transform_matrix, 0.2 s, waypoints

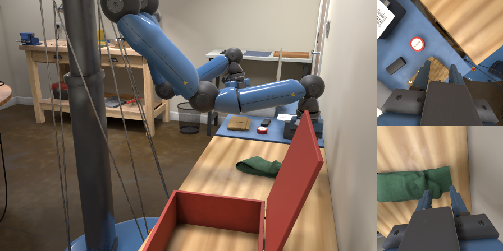R 641 -247 74, 0 0 -100, 95 -32 0, 42. L 484 150 102, 18 -21 -96, -93 -36 -9, 43. Base. Camera 321 -1274 544, -4 94 -34, 100 4 0
right matrix: 0.325 0.946 0.002 0.641 0.946 -0.325 0.000 -0.247 0.000 0.002 -1.000 0.074; gripper: 0.042
left matrix: 0.332 -0.927 0.175 0.484 -0.908 -0.364 -0.207 0.150 0.255 -0.091 -0.963 0.102; gripper: 0.043
base: 0.000 0.000 0.000

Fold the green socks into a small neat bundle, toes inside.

right matrix: 0.325 0.945 -0.025 0.636 0.946 -0.324 0.012 -0.252 0.003 -0.028 -1.000 0.062; gripper: 0.039
left matrix: 0.332 -0.927 0.175 0.484 -0.908 -0.364 -0.207 0.150 0.255 -0.090 -0.963 0.102
